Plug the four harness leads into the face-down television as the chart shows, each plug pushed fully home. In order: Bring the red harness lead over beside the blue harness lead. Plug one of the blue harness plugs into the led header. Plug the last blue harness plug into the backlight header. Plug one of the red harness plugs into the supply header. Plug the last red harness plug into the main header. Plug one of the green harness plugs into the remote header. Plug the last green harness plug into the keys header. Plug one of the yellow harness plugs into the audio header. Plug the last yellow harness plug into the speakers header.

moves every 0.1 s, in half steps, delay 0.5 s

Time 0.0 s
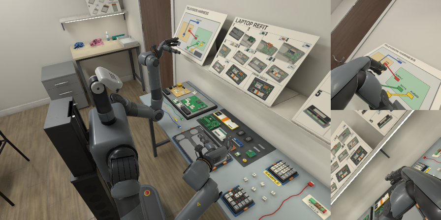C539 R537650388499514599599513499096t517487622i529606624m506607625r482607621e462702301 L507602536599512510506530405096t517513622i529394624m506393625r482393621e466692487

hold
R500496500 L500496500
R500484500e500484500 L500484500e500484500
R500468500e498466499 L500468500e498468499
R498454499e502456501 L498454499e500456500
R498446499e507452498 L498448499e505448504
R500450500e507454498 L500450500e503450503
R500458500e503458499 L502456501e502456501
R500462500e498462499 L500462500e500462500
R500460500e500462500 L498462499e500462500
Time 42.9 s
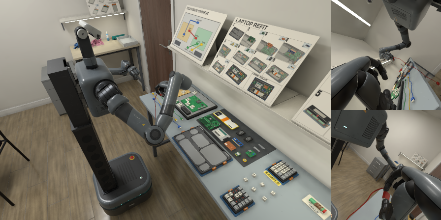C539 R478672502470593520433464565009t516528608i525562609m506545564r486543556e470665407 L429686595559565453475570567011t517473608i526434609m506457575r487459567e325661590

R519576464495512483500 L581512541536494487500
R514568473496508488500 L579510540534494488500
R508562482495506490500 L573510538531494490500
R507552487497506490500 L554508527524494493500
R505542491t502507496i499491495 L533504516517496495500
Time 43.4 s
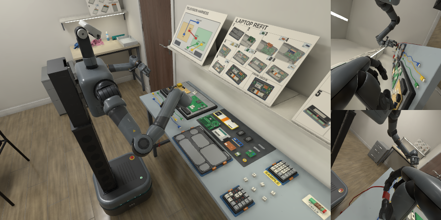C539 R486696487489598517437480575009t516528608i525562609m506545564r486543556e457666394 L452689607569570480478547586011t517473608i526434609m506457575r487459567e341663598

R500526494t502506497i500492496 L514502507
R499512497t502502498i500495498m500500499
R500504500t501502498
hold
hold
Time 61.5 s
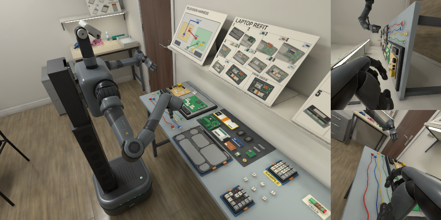C539 R490696491491599514497486599022t517519608i526573609m506544574r487540566e448663386 L464692639576564506477519595011t517473608i526434609m506457575r487459567e360660605

R484496564496532518500
R478500562497532514500
R472504562498534512500
R468506561499536510500
R464510560500538506500
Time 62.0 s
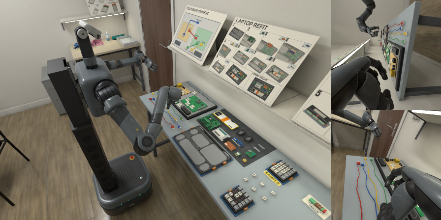C539 R487691511470594515528494596022t517519608i526573609m506544575r487540566e461669400 L464692639576565506477519595011t517473608i526434609m506457575r487459567e360660605

R461514558501538503500
R457518555502536501500
R456520552502536501500
R458524553504536501500
R460526554505538504500
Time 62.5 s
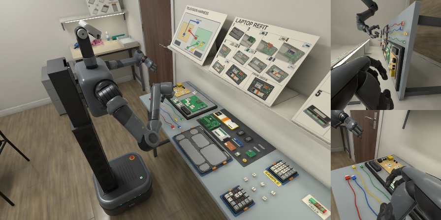C539 R479693528466591523558501581022t517519608i526573609m506544575r487540566e462678413 L464692639576565506477519595011t517473608i526434609m506457575r487459567e360660605

R463528553504536506500
R465532551504534508500
R471540547503534510500
R477544541502530511500
R484536526503522510500
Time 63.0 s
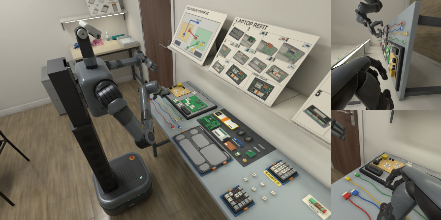C539 R469697543473590535581501559022t517519608i526573609m506544575r487540566e455687425 L464692639576565506477519595011t517473608i526434609m506457575r487459567e360660605

R490524516502514505500
R495512507501506503500
hold
hold
R495506509496500499500t501503500i500497500
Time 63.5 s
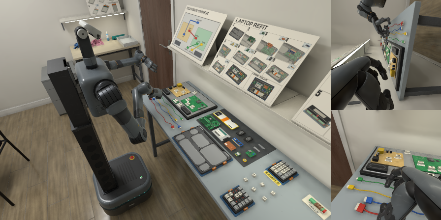C539 R461707556477586545594508532022t517519608i526573609m506544575r487540566e443695440 L464692639576565506477519595011t517473608i526434609m506457575r487459567e360660605

R491514520494500498500t500505500i499495500e520492522
R486522529493500495500i499495500e536484525
R485528531493500495500t500503500i500496500e537484528
R491528520494500498500e528488518
R497526508t500502500e518492504
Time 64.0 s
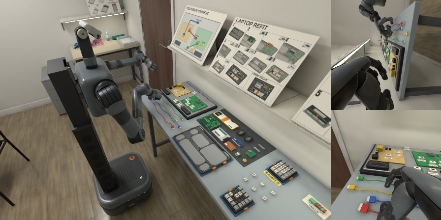C539 R460710557478586546596510528022t517519608i526573609m506544575r487540566e440696442 L464692639576564506477519595011t517473608i526434609m506457575r487459567e360660605

R500520500t500499499i500498499e510496497
R501512498t501502499i500495498m500500499r500500499
R500508500t500499500i500499500m500500501r500500501
R500506500t500503499i500498499m500500499r500500499
Rt499501500i500503501m500500501r500500501
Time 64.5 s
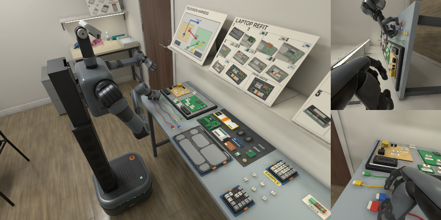C539 R457717564480589541596509527014t517525608i526566609m506544575r487540566e447693449 L464692639576565506477519595011t517473608i526434609m506457575r487459567e360660605

hold
hold
hold
Rt500505500i499495500
hold
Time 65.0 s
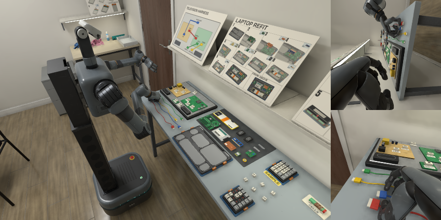C539 R457720564480589541596509527010t518527607i525563608m506544574r487540566e448693448 L464692639576564506477519595011t517473608i526434609m506457575r487459567e360660605

Ri499495500
Ri499495500
Ri499495500
Ri500496498
Rt502511495i499488493m500500497r500500497
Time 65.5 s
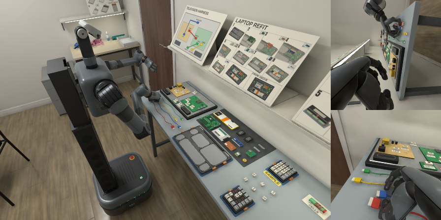C539 R457720564480589541596509527008t517529607i525563609m506544575r487540567e448693448 L464692639576564506477519595011t517473608i526434609m506457575r487459567e360660605

Rt503520490i499481487
Rt504522489i499479486m500500497r500500497
Rm500500497r500500497
R500498500t504523488m500500497r500500497
R500496500i499478484m500500497r500500497
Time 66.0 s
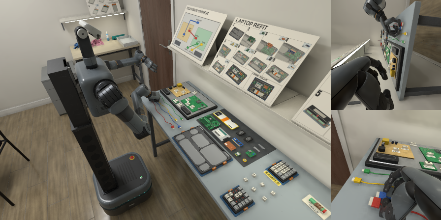C539 R457719564480589541596509527003t517531607i525558609m506544574r487540566e448693448 L464692639576564506477519595011t517473608i526434609m506457575r487459567e360660605

R495486507499496496500t503522488i498479485m500500497r500500497
R490472516498492489500t503517491i499482488m500500497
R486460527496486482500t502513494i499486492m500500497r500501497
R480454540493482476500t502511495i499488493m500500497
R474456550494478475500m500500497r500501498
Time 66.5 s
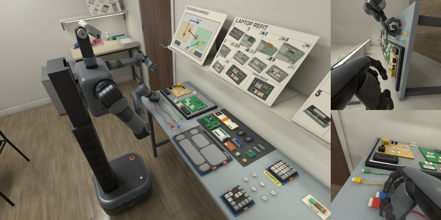C539 R457719564480589541596509527002t517532608i525558610m506544570r487540562e448693448 L464692639576564506477519595011t517473608i526434609m506457575r487459567e360660605

R469462557495476473500m500501498r500501499e521472562
R466466562497476473500e518470564
R464470566498474476500e510470561
R462474565499470478500t503513494i499487491r500501500e505470557
R462474565501470479500t503515493i499485490e505470553
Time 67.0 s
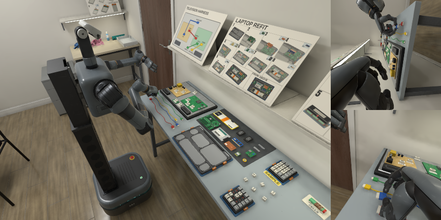C539 R453709572491593535591493541002t516532608i525557610m506544564r487541557e452689459 L464692639576564506477519595011t517473608i526434609m506457575r487459567e360660605

R464474566501470479500t504517491i499483488e513460553
R463474563501470479500t504519490i499481487e527442556
R469476557503470480500t504521489i498479485e537432551
R480476550503470480500t504523487i498478483e538428543
R498480535503472478500e538436524
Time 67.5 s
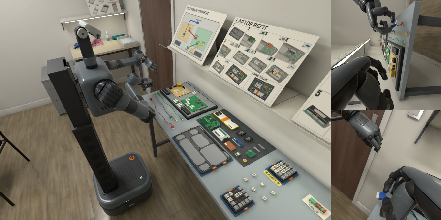C539 R444702588504595532576476561003t516532608i525557610m506545563r486542557e455682473 L464692639576565506477519595011t517473608i526434609m506457575r487459567e360660605

R520484515504474476500t505523487e540456499
R544488494504474476500
R563490478502476475500t505522488i499479484
R574492469501478473500
R577494468502480471500t504518490i499482487m500500499r500500499
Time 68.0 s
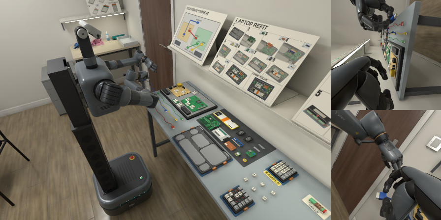C539 R437695604515592536549462578003t516532608i525557610m506545563r486543557e461666487 L464692639576564506477519595011t517473608i526434609m506457575r487459567e360660605

R579496468500482468500t503514493i499486490m500501498r500501498
R581498469499484468500t503511495i499488493m500501499r500501499
R581500469497488467500i499488492
R580500471495490466500m500500501r500500501
R580498471495490465500
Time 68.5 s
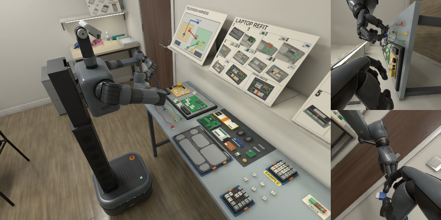C539 R452692601529586543519451585002t516532608i525557610m506545563r486543557e474658480 L464692639576564506477519595011t517473608i526434609m506457575r487459567e360660605

R580500471493492466500
R580502471491492465500e519470469
R582500472491492465500e518468472
R580500471492490468500
R578502472492488470500
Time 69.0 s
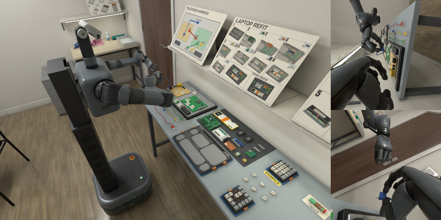C539 R475692593549574546491452587003t516532608i525557610m506546562r486544556e484651467 L464692639576564506477519595011t517473608i526434609m506457575r487459567e360660605

R562510479492486470500t502513494i499487492r500499500
R541522491493482472500
R523528500493482478500t503514494i499486491
R512522502496488486500t503515493i499485490
R504514501499494491500
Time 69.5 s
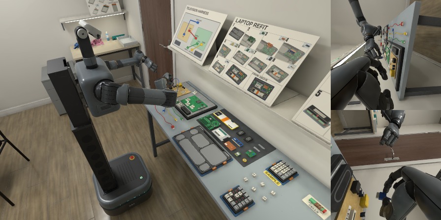C539 R500692584568556547467466588003t517532608i525557610m506546563r486544556e490644456 L464692639576564506477519595011t517473608i526434609m506457575r487459567e360660605

hold
hold
hold
R498510499501502498500e500498506
R496522501501504496500e495508507
